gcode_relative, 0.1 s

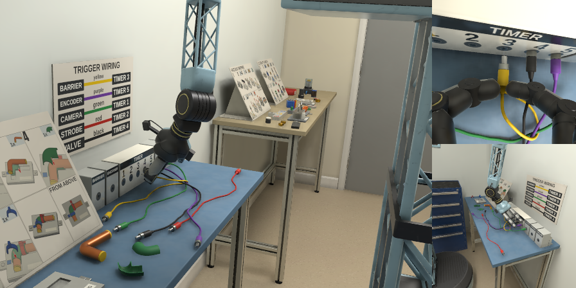R 595 -280 902, 51 -21 -84, -3 -97 22, 7, tips 0 -17 158, 30 122 160, 0 13 161, -30 125 157. Camera 48 921 1350, 28 -93 -25, -95 -30 6

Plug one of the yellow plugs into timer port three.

G91 G1 X3.2 Y-0.2 Z-0.1 A0.0 B0.0 C0.0 S0.0
